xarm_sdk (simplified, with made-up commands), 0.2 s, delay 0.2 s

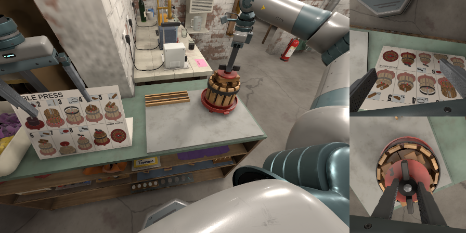R 561 -558 258, 0 0 -100, 64 -77 0, 36. L 520 143 334, 0 0 -100, 0 100 0, 128. Base. Camera 125 -36 605, 58 -28 -76, -44 -90 0
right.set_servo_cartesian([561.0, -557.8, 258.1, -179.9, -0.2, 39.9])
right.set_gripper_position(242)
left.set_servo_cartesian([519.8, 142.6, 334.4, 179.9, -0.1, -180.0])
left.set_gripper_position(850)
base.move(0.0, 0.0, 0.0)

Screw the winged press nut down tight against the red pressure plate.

right.set_servo_cartesian([561.7, -557.5, 258.7, -179.8, -0.2, 40.4])
right.set_gripper_position(435)
left.set_servo_cartesian([519.8, 142.9, 334.3, 179.9, -0.1, -180.0])
